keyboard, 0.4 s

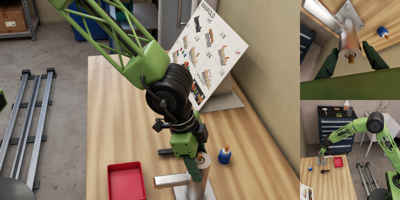R 129 612 493, 35 93 -11, 30 0 96, 70. Camera 1616, 0 63 78, 100 0 0

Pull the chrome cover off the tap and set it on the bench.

> x43
